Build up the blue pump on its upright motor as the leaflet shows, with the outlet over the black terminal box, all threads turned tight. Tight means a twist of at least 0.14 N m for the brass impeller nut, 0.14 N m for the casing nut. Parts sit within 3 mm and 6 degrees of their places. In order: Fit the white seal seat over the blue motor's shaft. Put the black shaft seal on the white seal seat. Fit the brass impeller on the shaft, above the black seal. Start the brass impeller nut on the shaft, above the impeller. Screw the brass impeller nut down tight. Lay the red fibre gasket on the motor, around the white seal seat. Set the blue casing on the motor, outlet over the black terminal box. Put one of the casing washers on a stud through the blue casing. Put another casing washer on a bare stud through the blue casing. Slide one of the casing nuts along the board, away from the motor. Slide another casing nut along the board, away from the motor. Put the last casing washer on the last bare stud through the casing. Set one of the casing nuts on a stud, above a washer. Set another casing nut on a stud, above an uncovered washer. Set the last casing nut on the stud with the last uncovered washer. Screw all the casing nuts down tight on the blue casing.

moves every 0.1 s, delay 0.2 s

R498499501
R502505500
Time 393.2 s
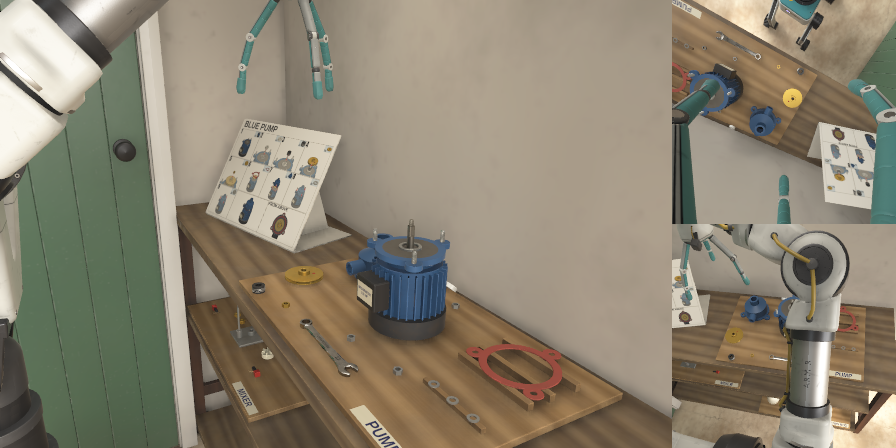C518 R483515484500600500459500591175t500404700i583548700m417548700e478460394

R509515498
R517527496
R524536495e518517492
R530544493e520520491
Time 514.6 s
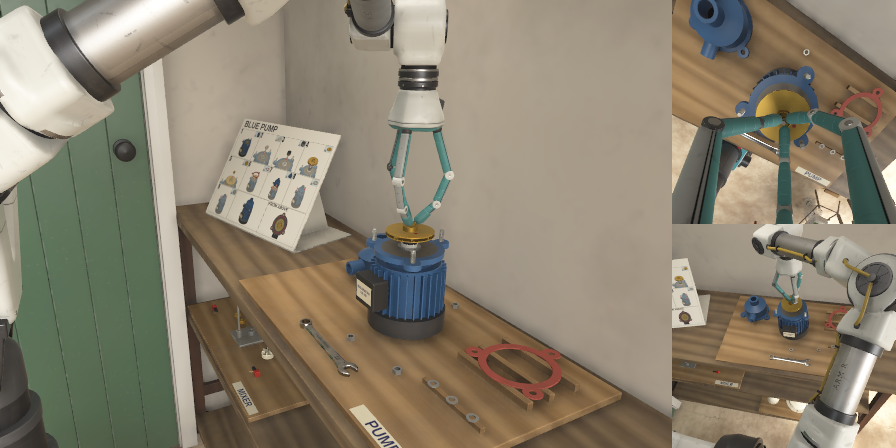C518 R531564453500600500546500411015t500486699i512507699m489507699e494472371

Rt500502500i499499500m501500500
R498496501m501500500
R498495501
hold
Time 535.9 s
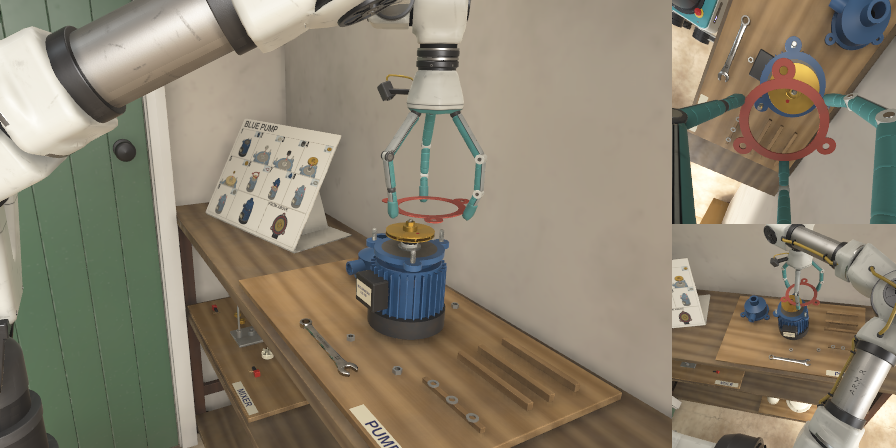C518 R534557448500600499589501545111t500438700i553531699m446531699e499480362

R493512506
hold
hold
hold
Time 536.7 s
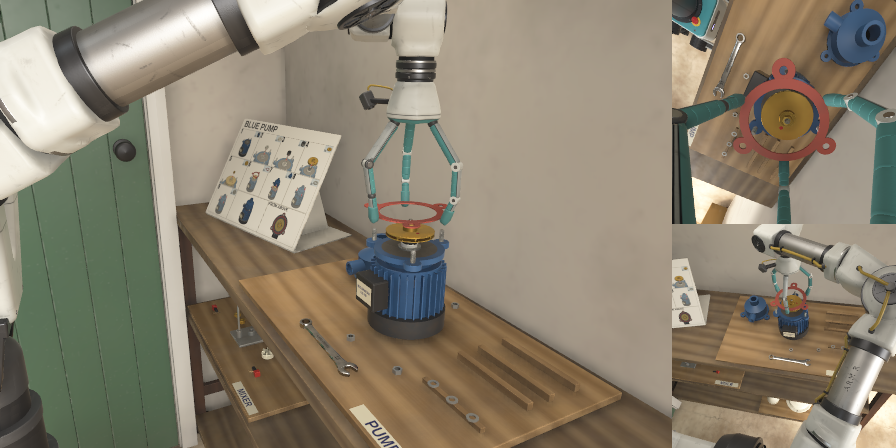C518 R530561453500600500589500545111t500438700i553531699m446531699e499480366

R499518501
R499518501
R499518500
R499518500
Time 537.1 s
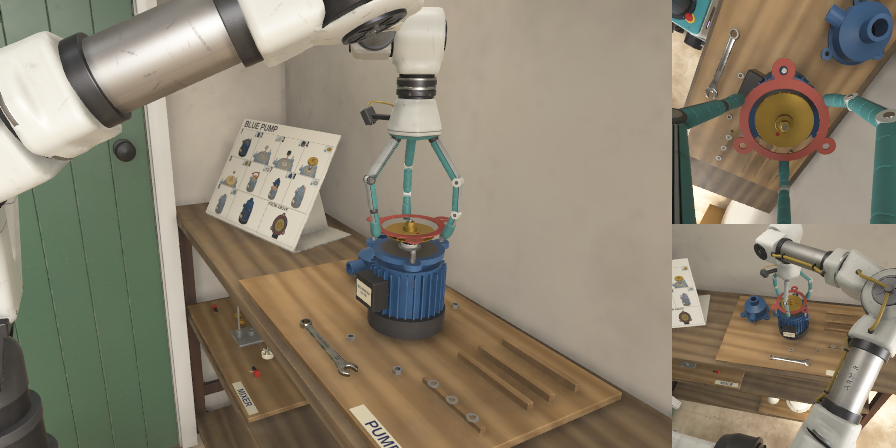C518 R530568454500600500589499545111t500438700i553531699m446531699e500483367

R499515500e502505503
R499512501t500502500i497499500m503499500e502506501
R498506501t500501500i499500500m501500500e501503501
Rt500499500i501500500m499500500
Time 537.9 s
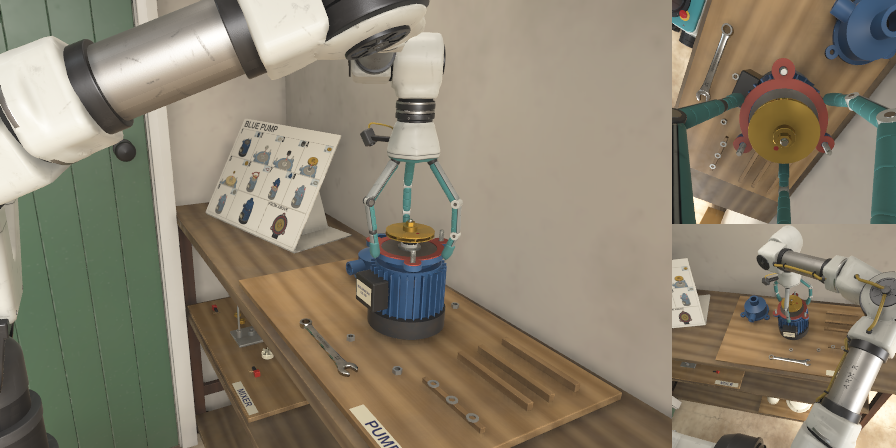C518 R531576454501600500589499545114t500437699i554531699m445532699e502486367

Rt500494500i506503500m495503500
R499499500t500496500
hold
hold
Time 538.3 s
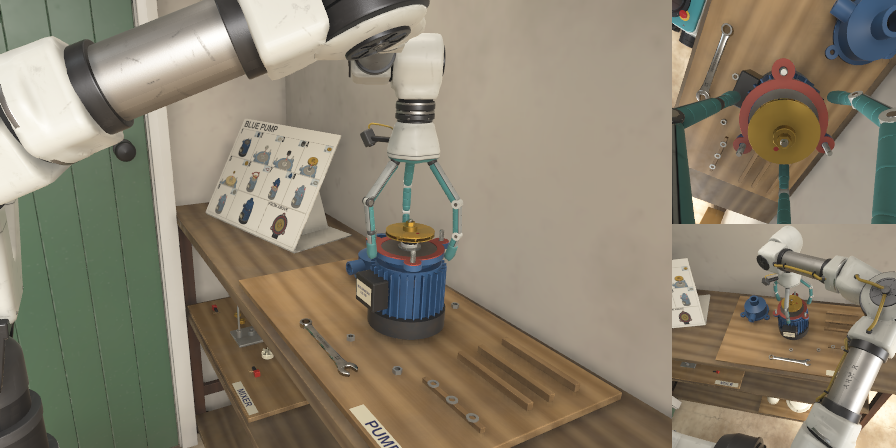C518 R531576454500600500589499545126t500430699i560535699m440535699e502486367

hold
R499486501
R498473502499501501500t500503500i497499500m503498500
R497462510499502500500t500505501i493496501m507496501
R495461522499505500500t500520500i475486500m525486500
R494471544500511500500t500504500i495497500m505497500e489492545
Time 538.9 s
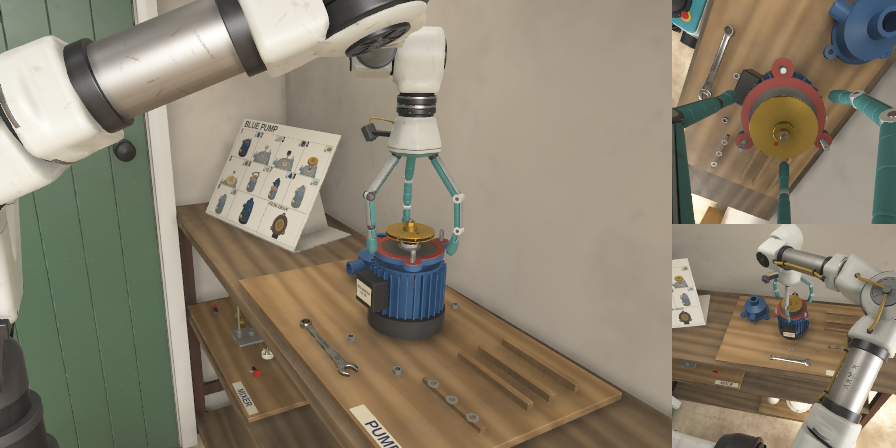C518 R531572454500600500590500544126t500430699i561535699m440535699e501485367

R492486564500517500500t500494499i508504499m492505499e485501565
R490499577500522500500e480510579
R489508580500525499500e476520585
R490517575500526499500m498501500e472530581
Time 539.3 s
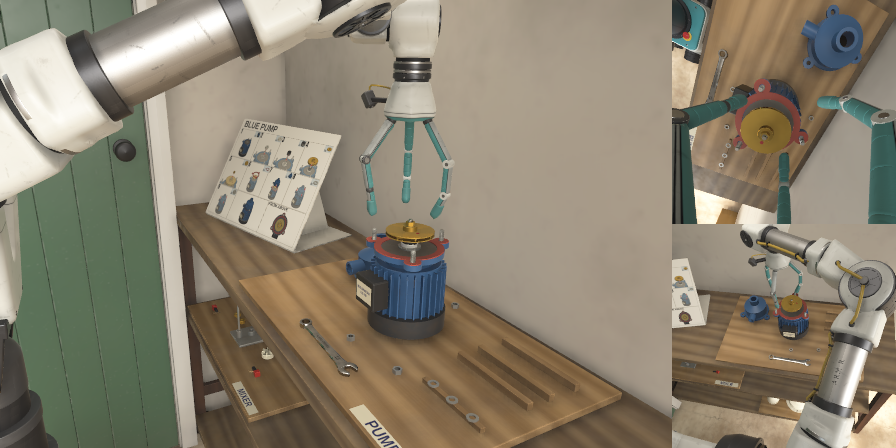C518 R529561467500600500594500533108t500437700i551529700m449530700e497482381

R490528567501525499500e470538576
R493538551501521499500e474540560
R496543534501516499500
R498538517501510499500
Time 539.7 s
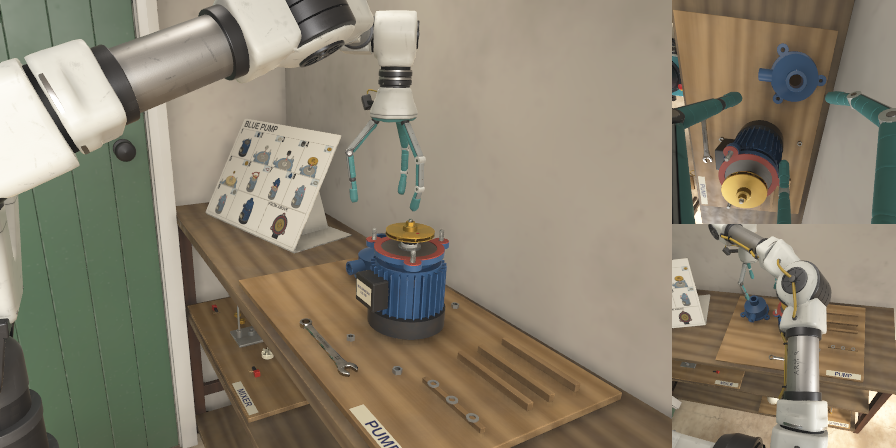C518 R526567495499600499600501502120t500433699i558533699m442533699e487491412

R498533506501506499500
R499519502
R499508500
hold
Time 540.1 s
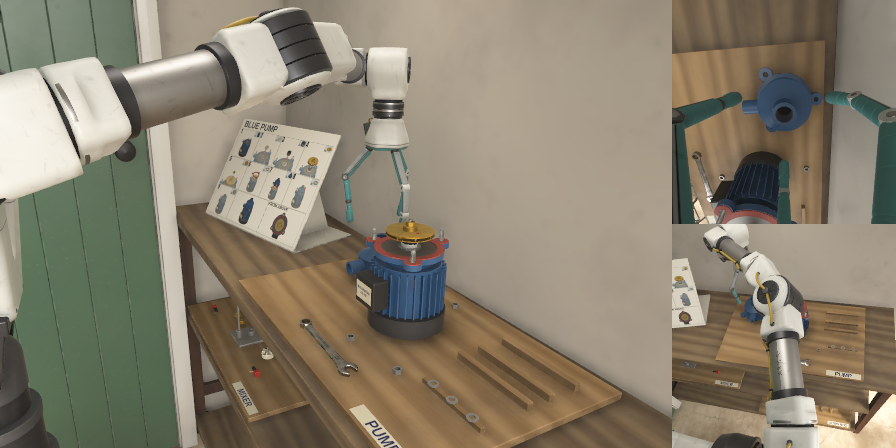C518 R525582504499600499599501486120t500433699i558533699m442534699e483502422

hold
hold
hold
R498498499
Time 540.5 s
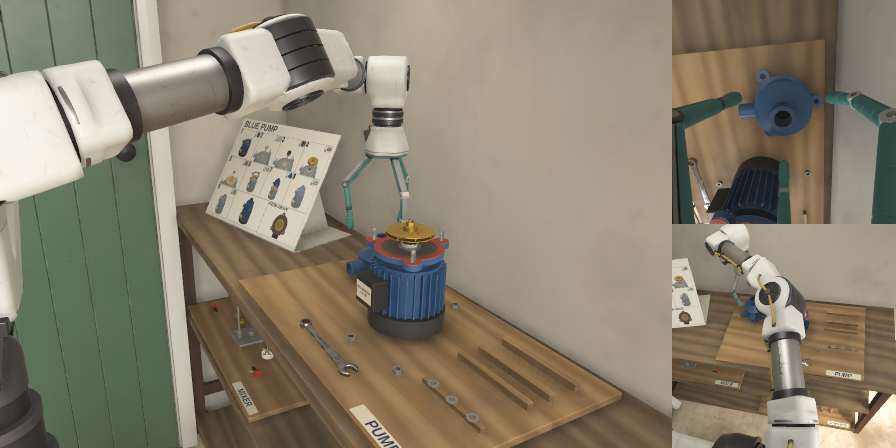C518 R525584504500600500599500485120t500433699i558533699m442534699e483503422

R498498498
hold
hold
hold
R498505499
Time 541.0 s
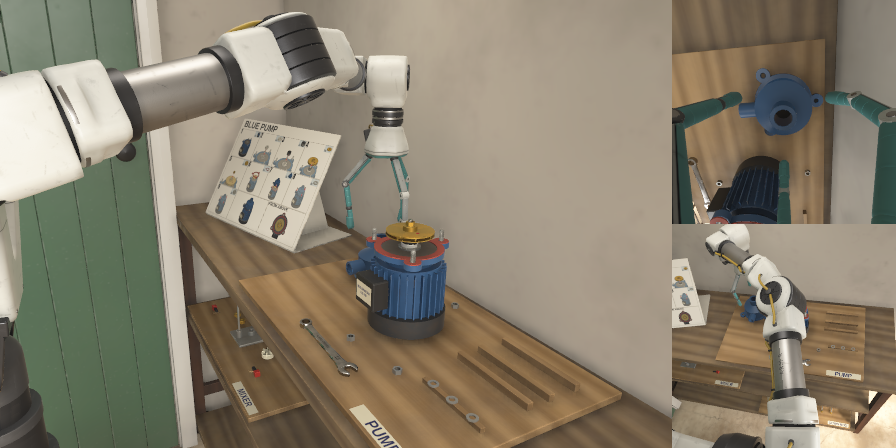C518 R525584504500600500599500485120t500433699i558533699m442534699e484503421

R498511499
R498518499
R499521499
R498525499e499514506
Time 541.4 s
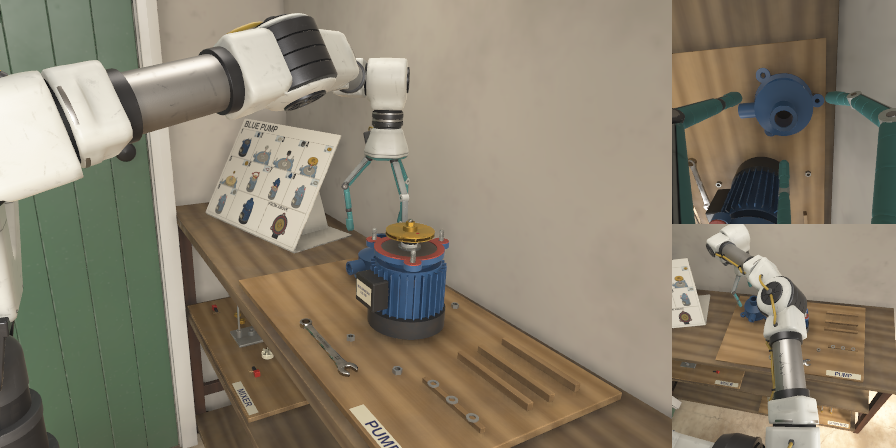C518 R525586504500600500599500486120t500433699i558533699m442534699e484503421

R498527499499499500500e497517508
R498525500
R498524500500500500500
R499517500
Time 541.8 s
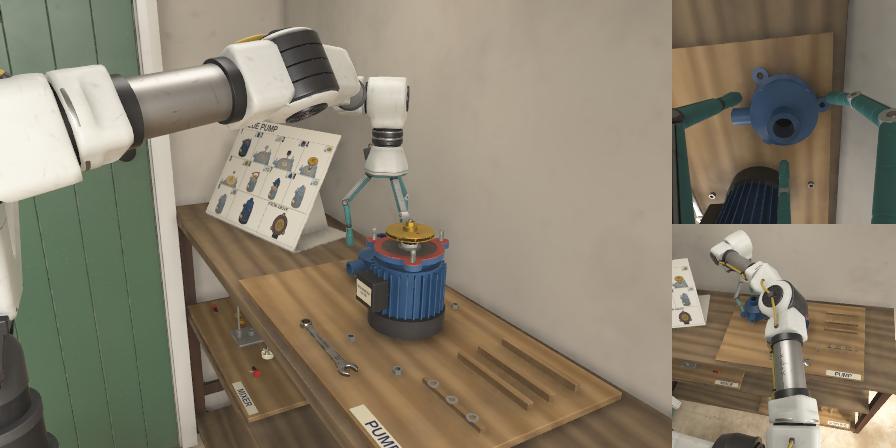C518 R525595503500600500599500486120t500433699i558533699m442534699e484507422

R498512500
R498507500
hold
hold
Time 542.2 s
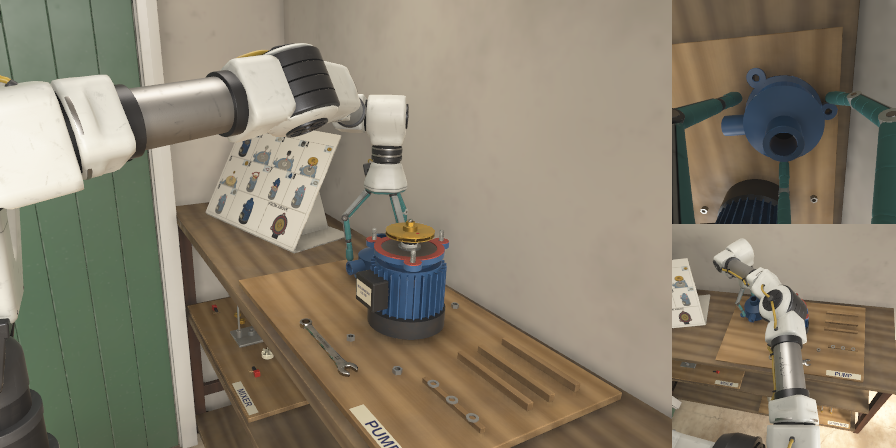C518 R525602503500600500599500486120t500433699i558533699m442534699e485512422

R498498499
Rt500506500i494497500m505497500
Rt500512500i489494500m510494500
Rt500513500i489494500m511494500
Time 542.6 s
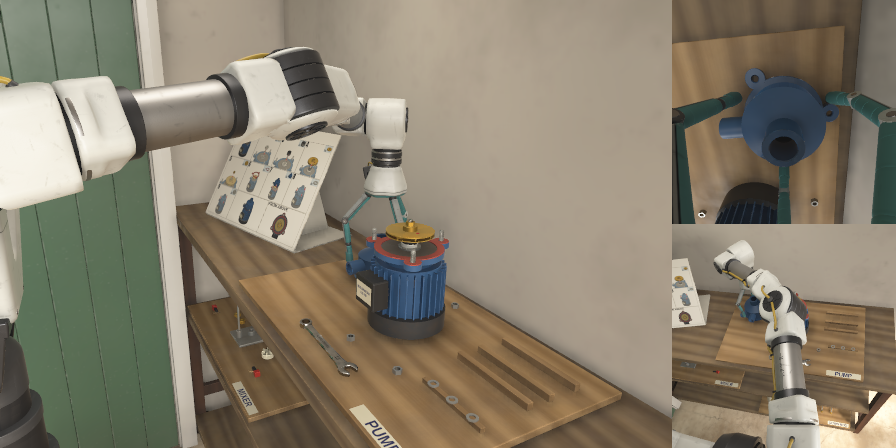C518 R525603503500600500599500486120t500433699i558533699m442534699e485512422

Rt500511500i495497500m510494500
Rt500505500i493496500
Rt500512499i482490499m515491499
Rt500520498i472484497m525485497
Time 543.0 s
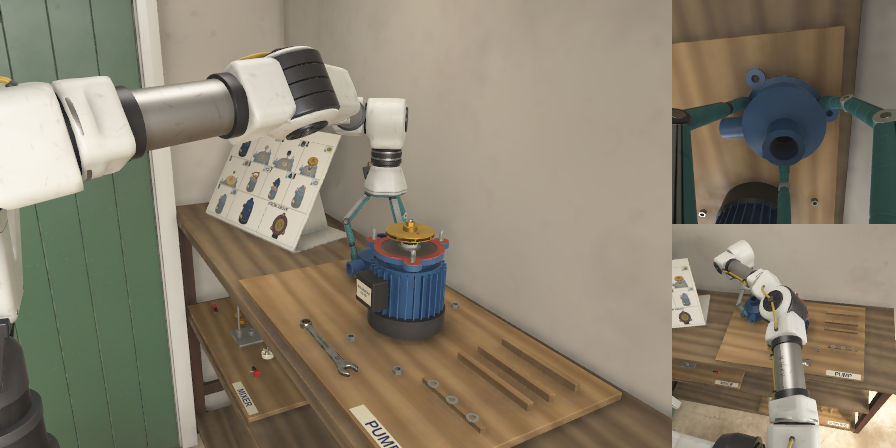C518 R525603503500600500599500486096t500447699i548528699m453527699e485512422

Rt500521498i471484496m527485496
Ri472484496
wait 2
R498489500
R498478500
R499462499
R499449496e497475498
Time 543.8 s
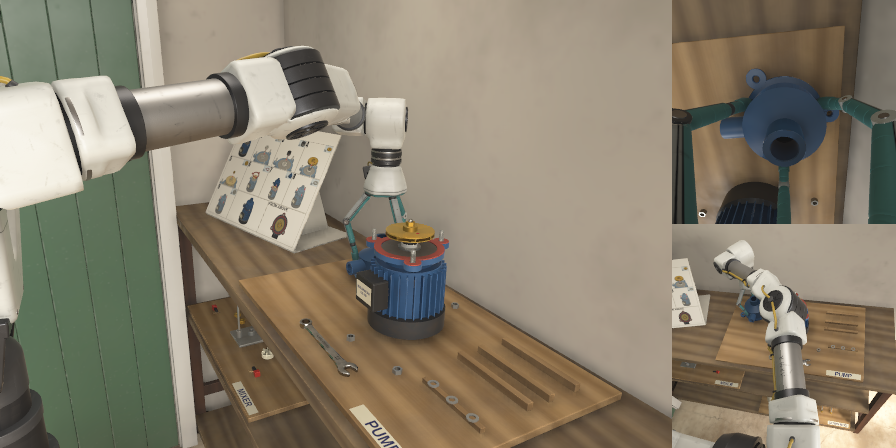C518 R525603503500600500599500486093t500448699i546527699m454527700e485512422

R499436492e497467495
R499430488e498464491
R500427480e503463481
R501429472e506463475
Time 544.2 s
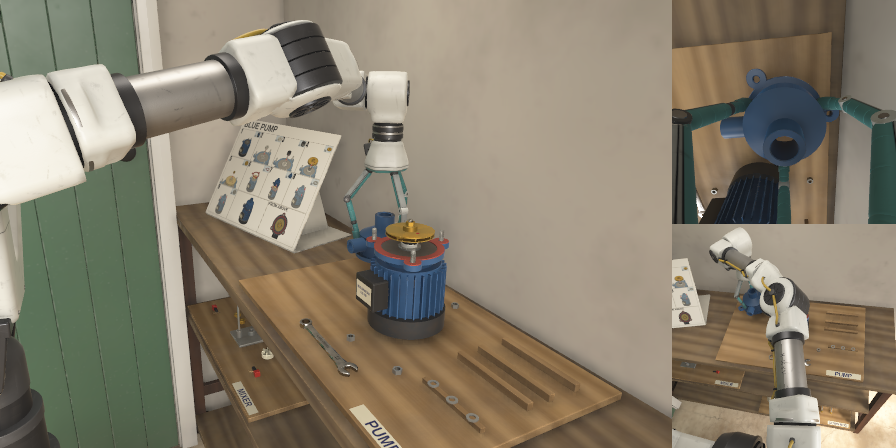C518 R525588503500600500599500486093t500448699i546527699m454527700e485503420

R503435461e510462464
R504441453e511463456
R505450444e512465447
R505459438e512469443
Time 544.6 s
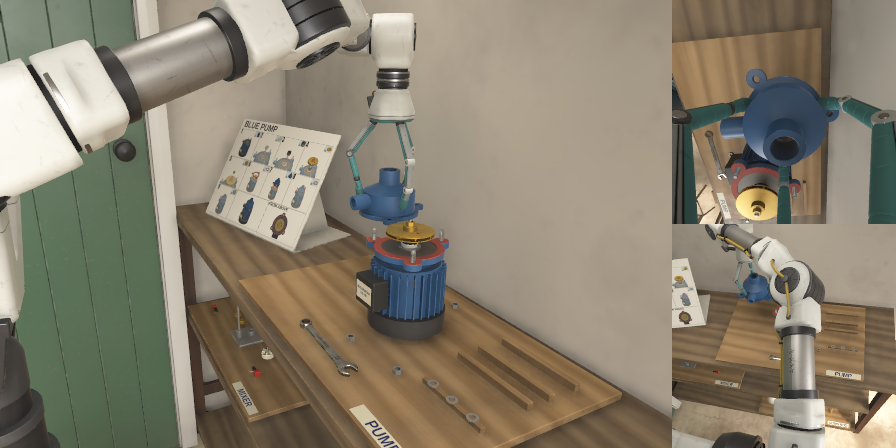C518 R526564494500600500599500486093t500448699i546527699m454527700e488488409

R505469435i473483496m528486496e511475440
R505477436e510483441
R504490444e509492449
R503503455e508499460
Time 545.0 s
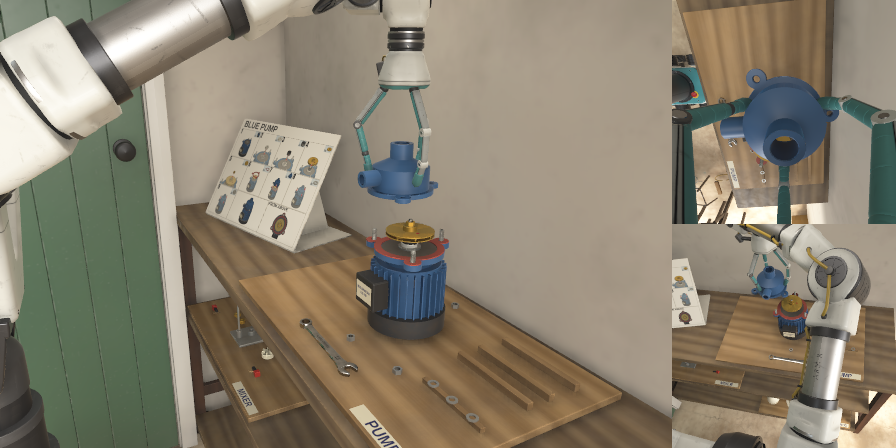C518 R529549472500600500599500486093t500448699i546527699m454527700e492475387

R501514473e507505476
R499518488e506507491
R498512498
Ri471484495m526486496
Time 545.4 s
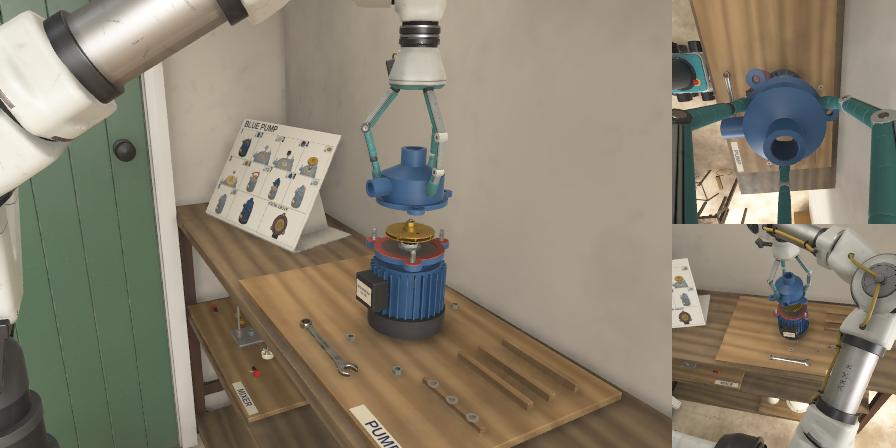C518 R531550454500600500599500486093t500448699i547526699m455527700e495472369

hold
hold
hold
hold
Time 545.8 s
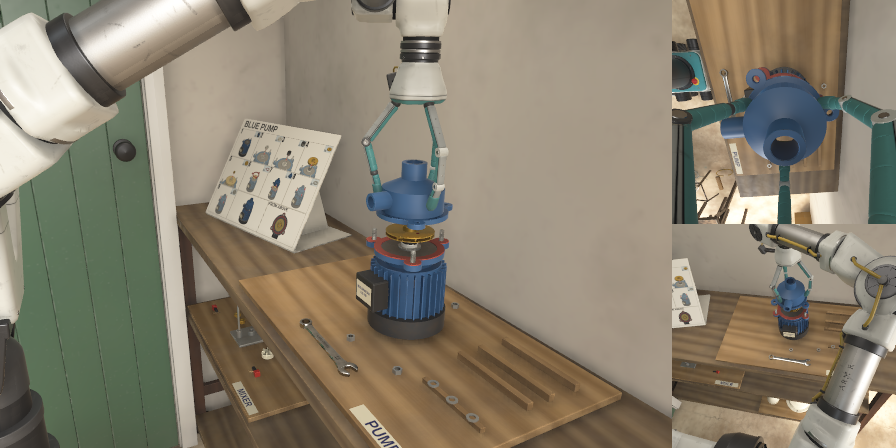C518 R531554454500600500599500486093t500448699i547527699m455527700e495474369

hold
hold
R497495501
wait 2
R497500500
R497505500
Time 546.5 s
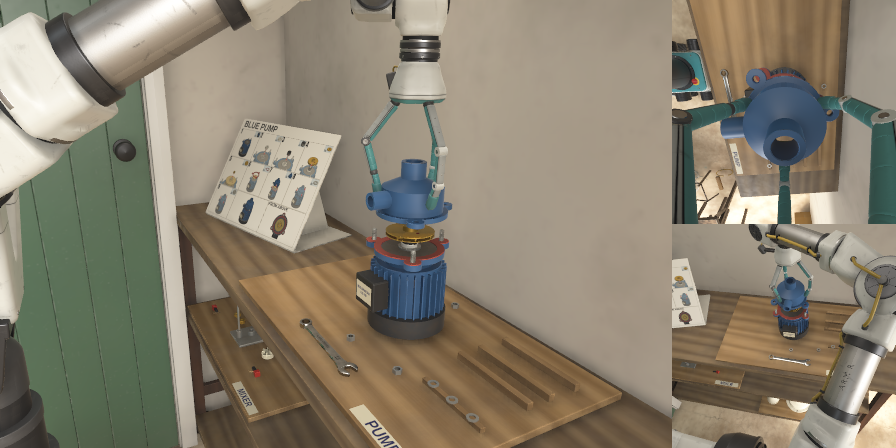C518 R531554454500600500599500486093t500448699i547527699m455527700e495474369

R497511500500501500500
R498513500
R498515500
R498515500
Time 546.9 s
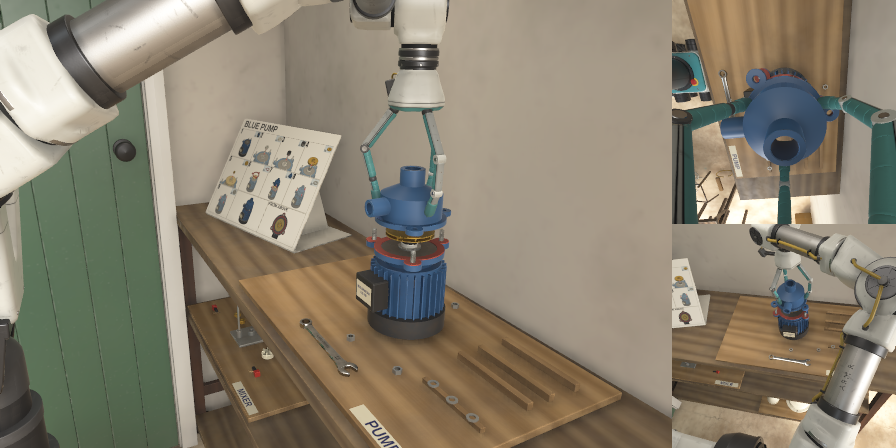C518 R530557454500600500599500485093t500448699i547527699m455527700e496475369

R498515500
R498512500
R498510500e503506502
R498509500t500514499i478489498m520489498e501503502
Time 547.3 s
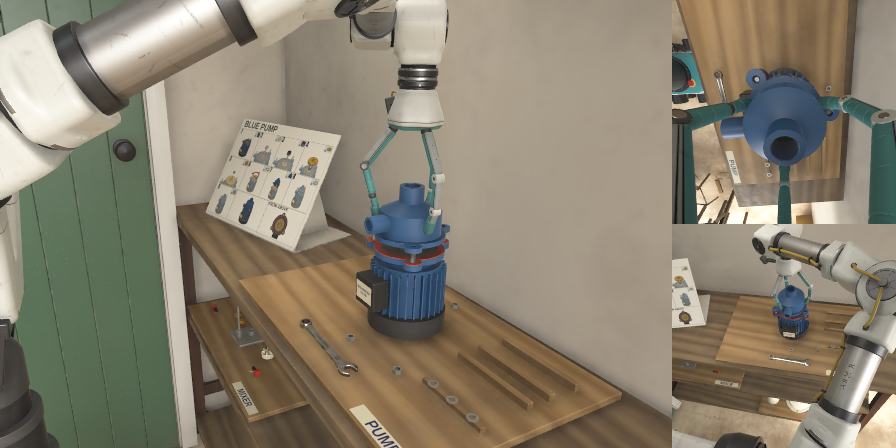C518 R530564454500600500599500485093t500448699i547527699m455527700e498478368

R498505500t500505500i492496500m507496500e501502502
Rt500499500i501500500m500501500e501502501
Rt500499500i501500500m499501500
Rt500498500i501500500m499501500
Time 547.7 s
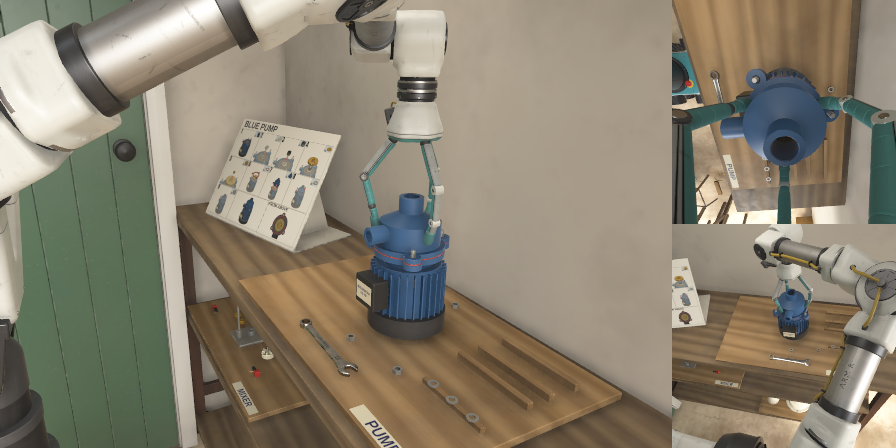C518 R530568454500600500599500485095t500448699i547528700m453528700e498478369

Rt500498500i502501500m499501500
Rt500494500i505503500m496502500
Rt500489500i509505500m491504500
Ri506504500
hold
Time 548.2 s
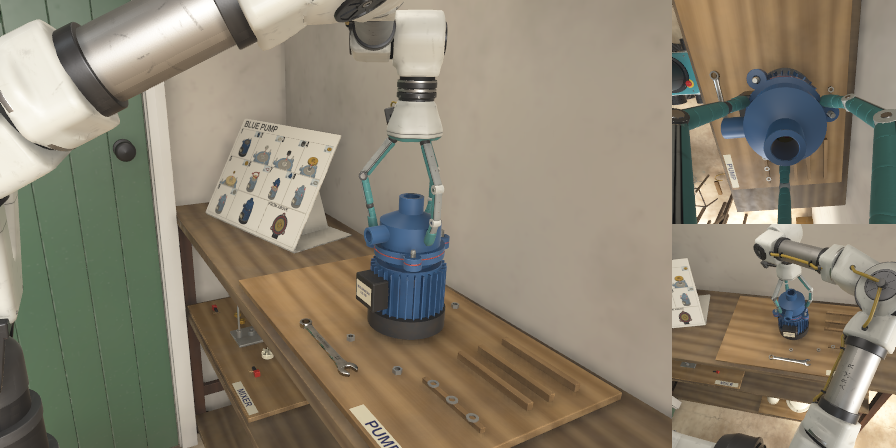C518 R530568454500600500599500485106t500442699i552530700m449530700e498479369

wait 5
R499499501
hold
hold
hold
R498490500500500499500
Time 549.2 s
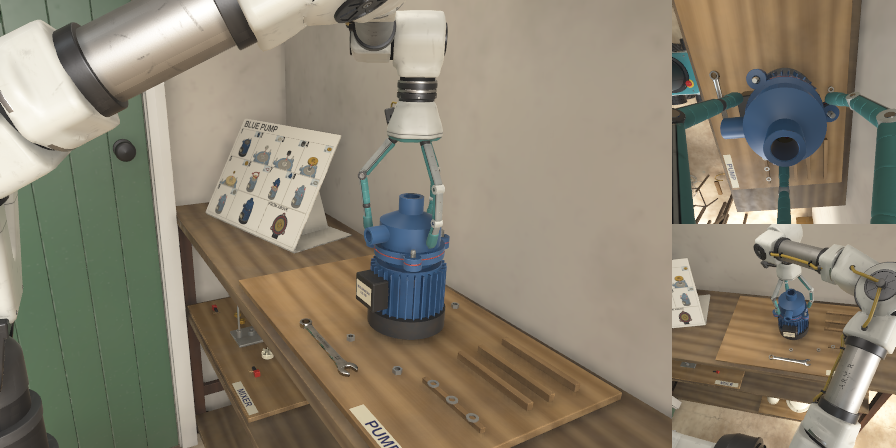C518 R530568454500600500599500485118t500435699i556533700m443533700e498479369

R498481500
R498470501
R498464499t500503500i498499500m501499500
R499460491500497500500t500509500i494496500m506496500
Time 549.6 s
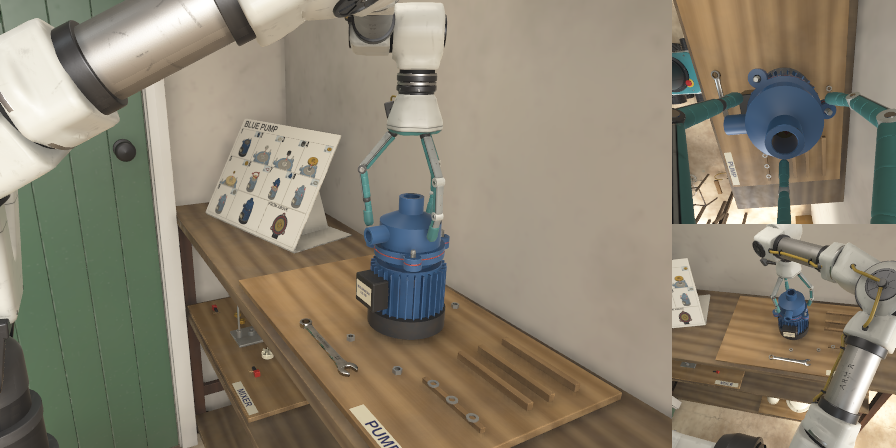C518 R530564454500600500599500485118t500435699i556533700m443533700e498478369

R500462479500495500500t500513500i490494500m509494500e494487480
R501475462500492500500t500513500i490494500m510495500e496491465
R503491449500490500500t500512500i490494500m510495500e499498453
R504506442499487500500t500512500i490494500m510494500
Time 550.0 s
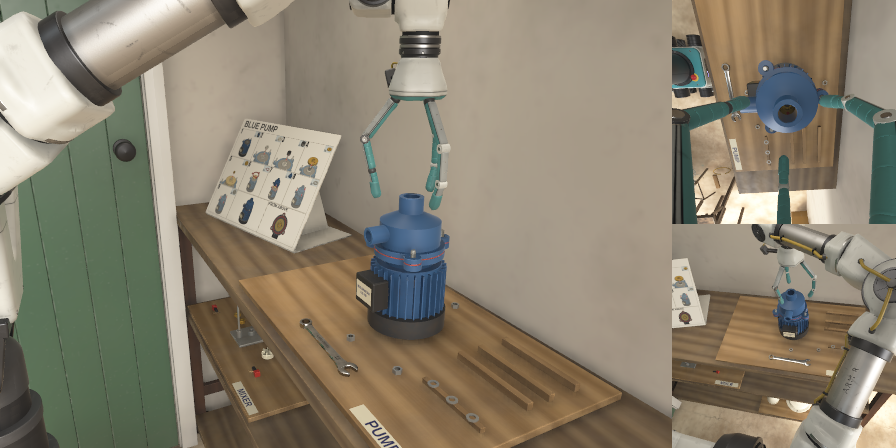C518 R531551449501600500599500489098t500447699i548528700m451528700e496473365

R504515442499486500500t500512500i490494500m510494500
R503524446499485500500t500512500i490494500m510494500
R503531450500484500500t500512500i489494500m511494500e501521453
R502539457500484500500t500512500i489494500m511494500
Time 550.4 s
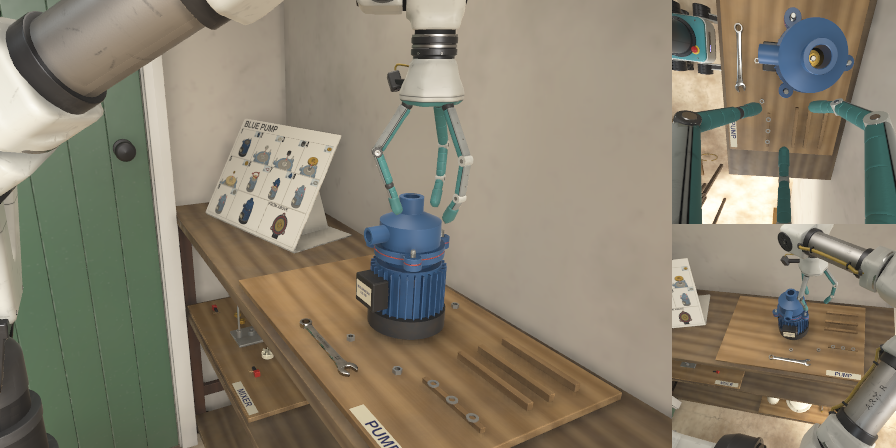C518 R532553428501600500600499505068t500463699i535520700m463521700e495474346

R502545465500484500500t500511500i489494500m511494500
R501551473499484500500t500505500i495497500m510494500
R501554479499485500500t500502500i495497500m505497500e506528483
R500553485499487500500t500503500i495497499m504498499e506525489
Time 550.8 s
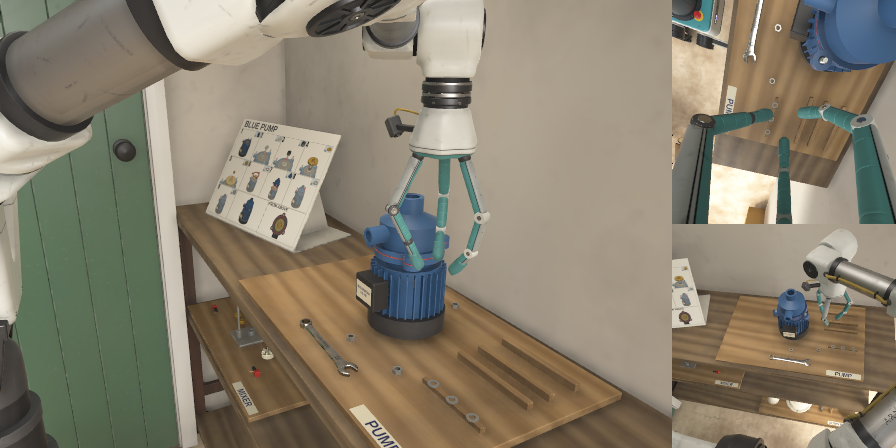C518 R534568413501600501597499525036t500478699i522513700m478513700e496482330

R499549491500490500500t500512497i486492495m512493495e506522494
R499543495500492500500t500499500i499499500m501499500
R499537498500494499500t500495501
R499530499500496499500
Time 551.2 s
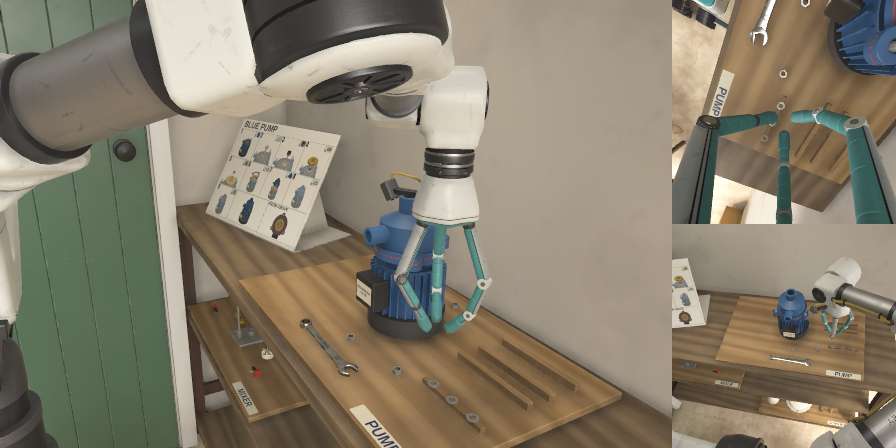C518 R534588407500600500592500540014t500487698i511507697m488507697e498491326

R498522500
R499512500500499500500
hold
R499500501
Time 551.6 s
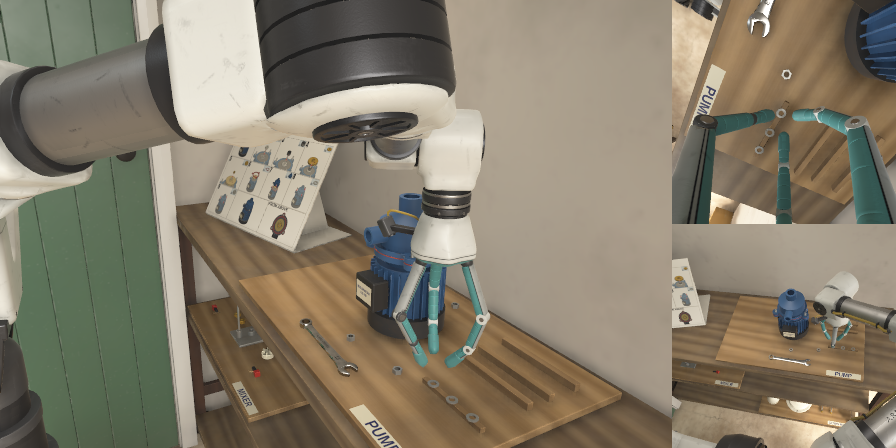C518 R534599407501600500590500544027t500479699i517510699m483510700e500497326

hold
hold
R499504499
R499509499
R500515499
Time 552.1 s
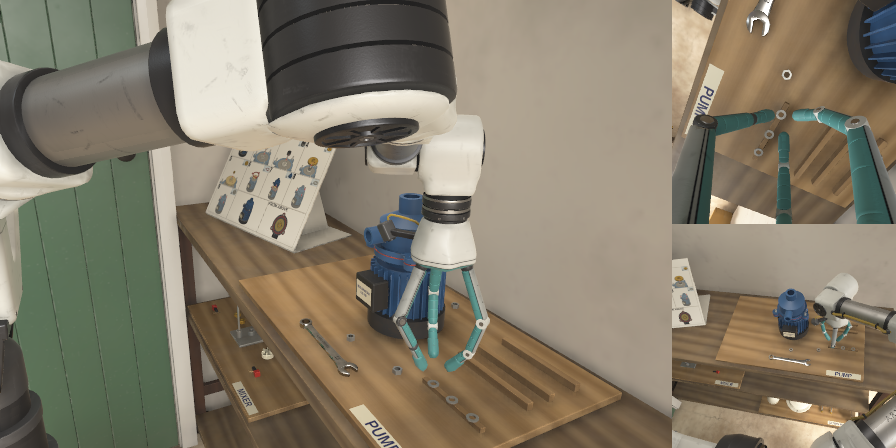C518 R534600407500600500589500545027t500479699i517510699m483510700e500498326

R500517500e502508500
R499515500e502505502
R499511500
R499506500
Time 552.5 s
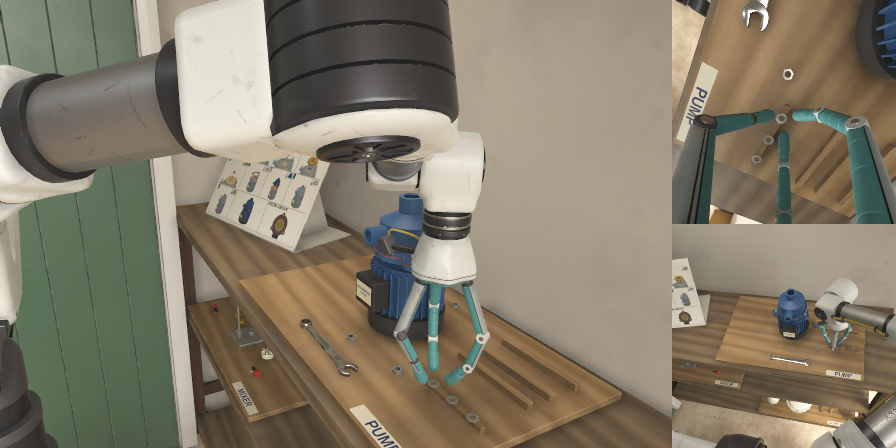C518 R535605406500600500589500545027t500479699i517510699m483510700e501500327

hold
R499500501501500500500
hold
Rt500505500i496498500m505498500
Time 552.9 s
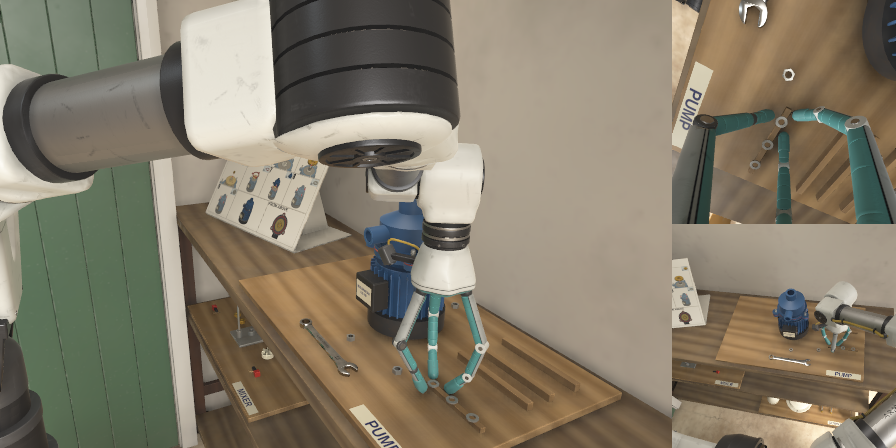C518 R535608406500600500589500545027t500479699i517510699m483510700e501501328

hold
Rt500505500i496498500m505497500
R498498500t500505500i496498500m504497500
Rt500505500i496497500m504497500
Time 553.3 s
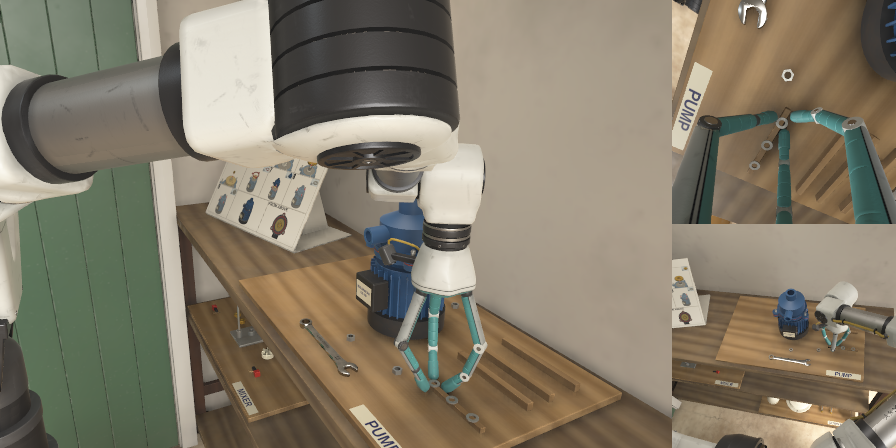C518 R535608406500600501589500545019t500484699i514508699m487508700e501501327

Rt500505500i496497500m505497500
Rt500503499i496498498m505497498
hold
hold
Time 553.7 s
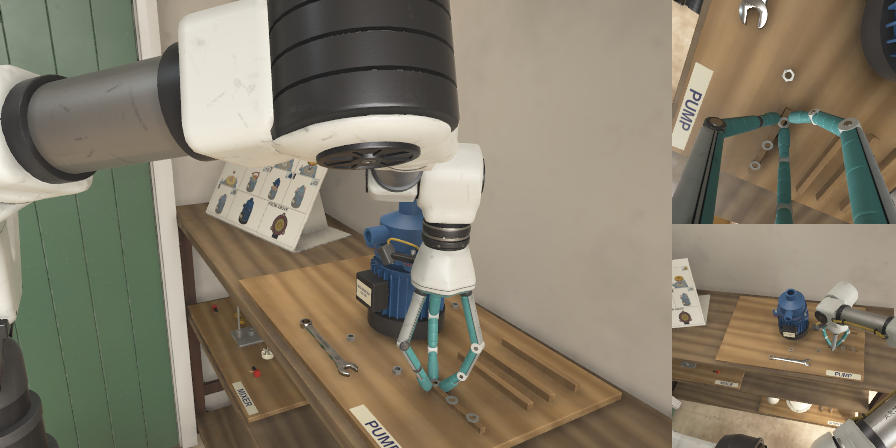C518 R535608406500600501589500545013t500488700i511506700m489507701e501501327

Rm503497498
hold
hold
R499492500
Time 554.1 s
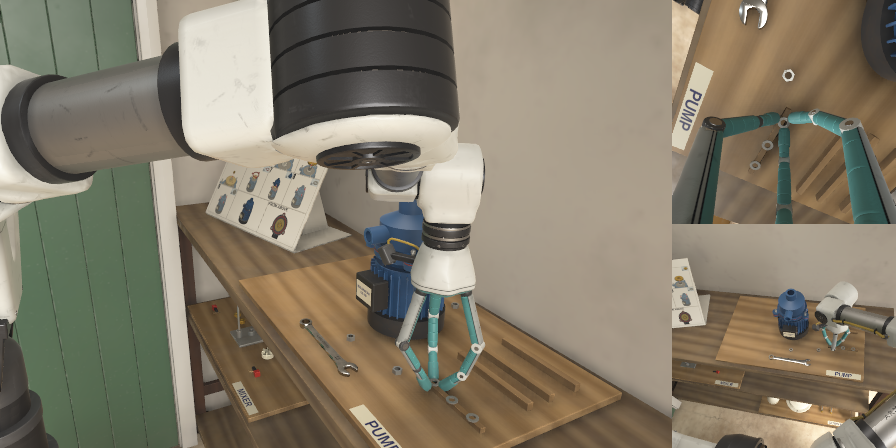C518 R535608406500600501589500545012t500487700i511507699m490506699e501501327

R499483501
R499470504500503500500
R500460509499506500500
R502449519500512500500e498477513
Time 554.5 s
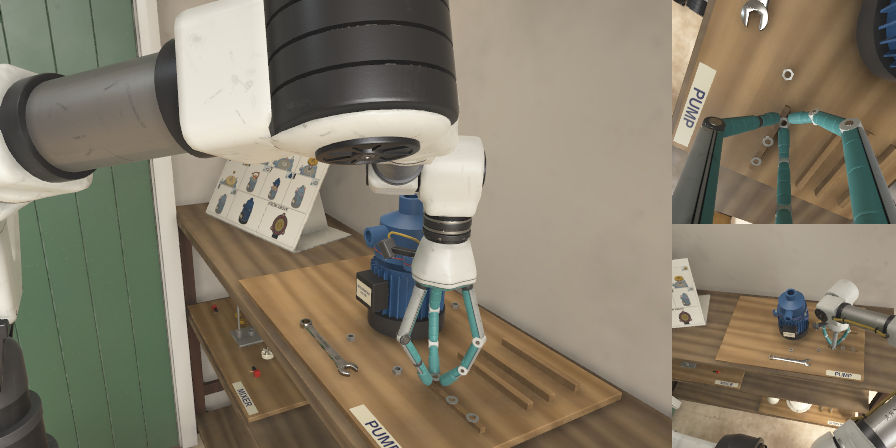C518 R535605406500600501590500545012t500487700i511507699m489506699e501500326

R504443530499517500500e499472524
R506438541500522500500e500470535
R507438547499526500500e500471543
R509438552500530500500e499472549
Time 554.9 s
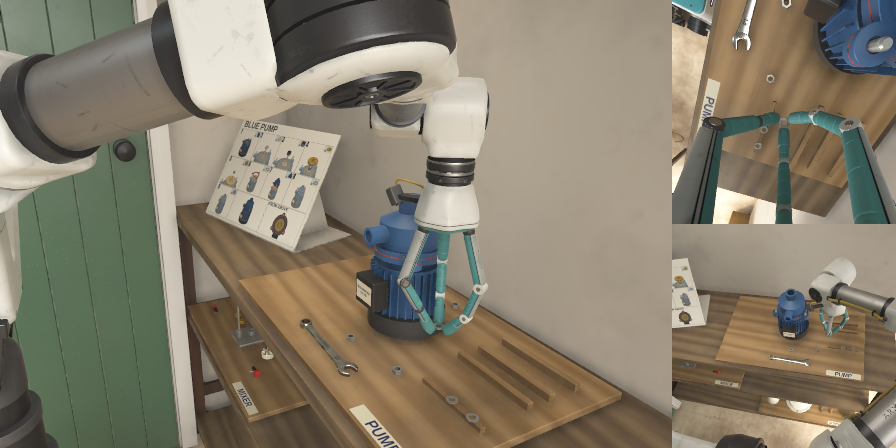C518 R536586414500600500596500529012t500487700i511507699m489506699e500492330

R509439554500532500500e497474554
R509442557500532500500e495478558
R509447559500531500500e492481563
R510459563500529499500e492490570
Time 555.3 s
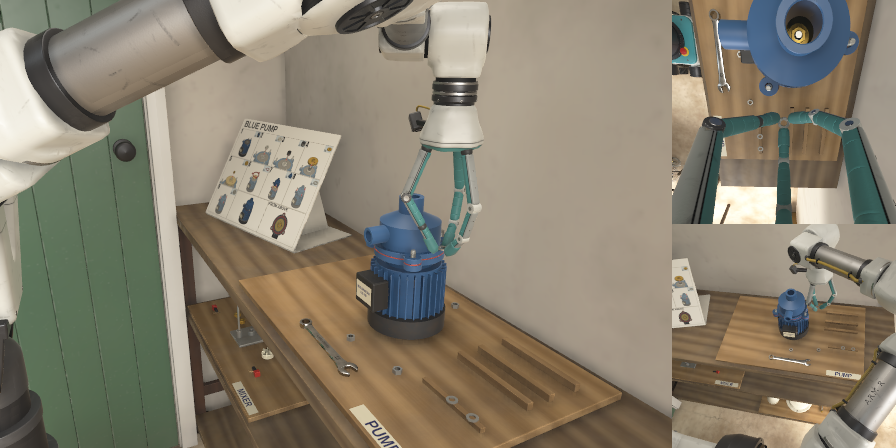C518 R540564433500600500600500492012t500487700i511507699m489506699e499481348

R510476563500527499500i498498500m504498499e492501572
R508505551500522499500e496512556
R506528533501517499500e502518534
R503537515501511499500e505518514
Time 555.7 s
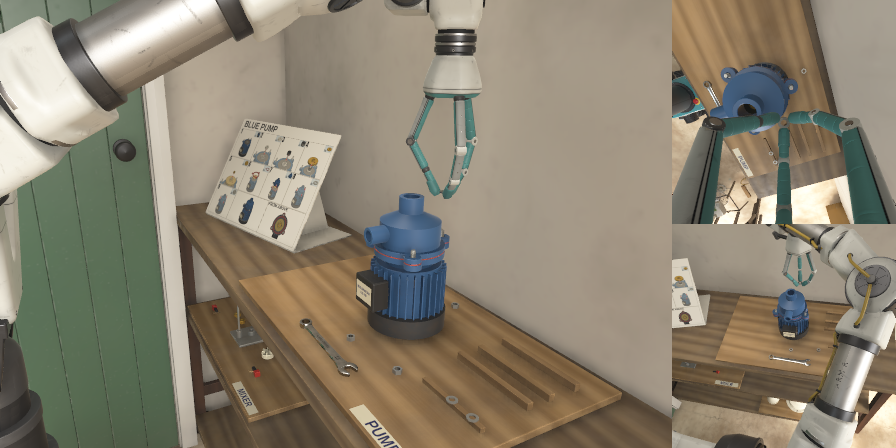C518 R544552455500600500590500457013t500488700i512506700m490506699e496476373

R501532504501506500500i496499499e505514505
R499519500e504509501
Re503506500
R498500500500500499500
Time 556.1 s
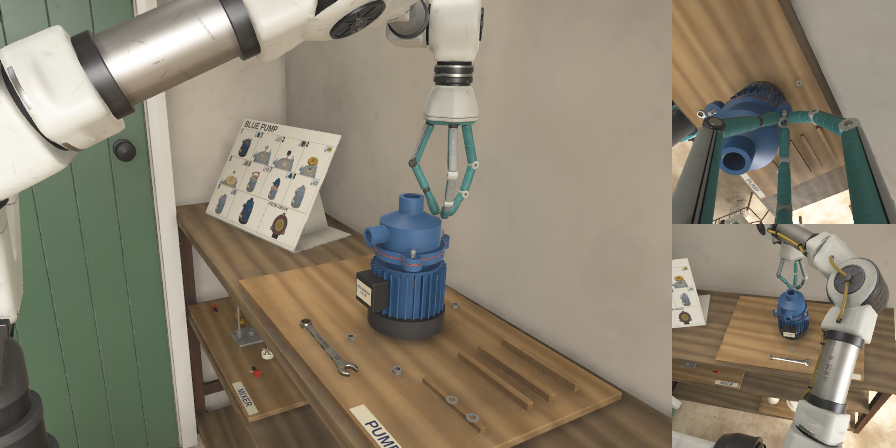C518 R546564461500600500584500445013t500488700i511507700m490506700e497482382

R498499501
hold
R498500501
R498503501
